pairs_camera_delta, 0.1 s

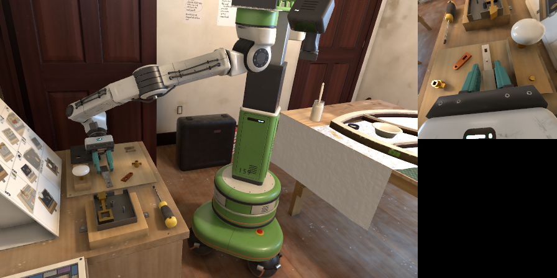R -372 105 1022, 34 85 -39, -88 14 -45, 34. Base. Camera 592, 8 -90 -43

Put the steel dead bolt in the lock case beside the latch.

position x=+0 y=+2 z=+1 rotation rx=+0.0 ry=+0.0 rz=+0.1 grip=-34 | base forward=+0 left=+0 turn_left=+0.0
